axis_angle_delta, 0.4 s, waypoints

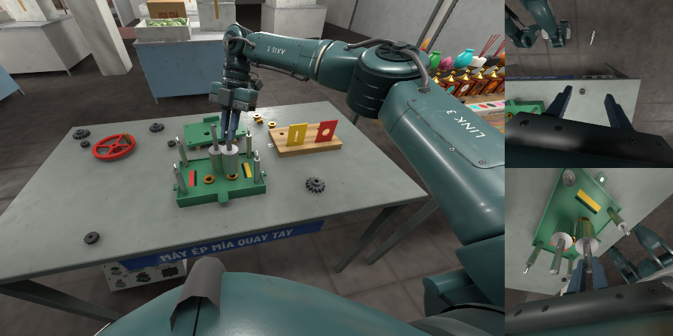R 543 -39 1001, -29 25 -93, -64 -77 -1, 13. L 303 382 1075, -1 1 -100, 23 97 1, 60. Base. Head -12 45. Camera 110 -16 1300, 70 -14 -70, -20 -98 0

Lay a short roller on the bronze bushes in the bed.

right position: 0.0 0.0 -0.7; rotation: 0.89 0.43 0.13 0.1; gripper: 0.0
left position: -0.1 0.0 0.0; rotation: -0.03 -1.00 0.06 0.1
base: 0.0 0.0 0.0
